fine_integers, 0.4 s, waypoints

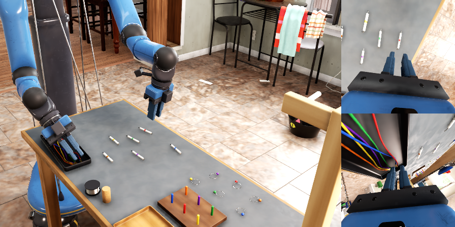R 614 -263 31, 70 23 -67, 7 92 38, 13. L 631 32 90, -21 -4 -98, -20 98 0, 22. Camera 1544 -678 719, -67 57 -48, 64 77 3
61417,-26301,3133,2668,23343,4278,1258,63138,3151,8957,2891,-29167,307,2170

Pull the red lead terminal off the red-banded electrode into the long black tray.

61380,-26329,4489,2668,23344,4278,1258,63132,3143,8957,2891,-29157,293,2170
